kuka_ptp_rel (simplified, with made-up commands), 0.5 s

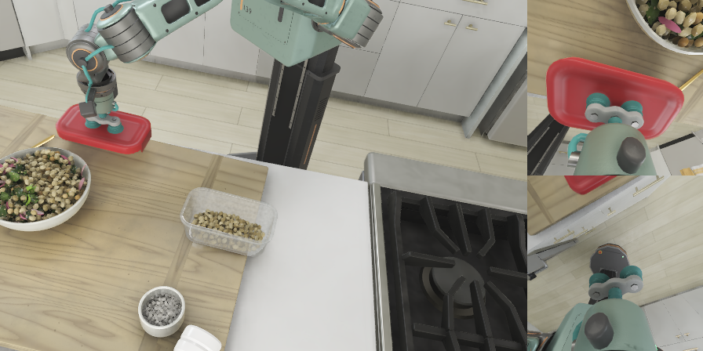R joints 148 4 64 91 65 -57 152, 456 -12 277, 2 2 -100, 43 -90 -1, 40. L joints 120 -18 -16 55 -46 -57 -96, 672 86 81, 0 -1 -100, 57 -82 1, 0. Torso joints 715. Camera 977 749 721, -55 -41 -73, -71 69 14

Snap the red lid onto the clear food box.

R: PTP_REL {A1 0.01, A2 0.05, A3 0.01, A4 0.05, A5 0.00, A6 0.02, A7 0.01}
L: PTP_REL {A1 2.65, A2 1.98, A3 1.54, A4 -0.65, A5 -1.59, A6 -3.62, A7 0.72}
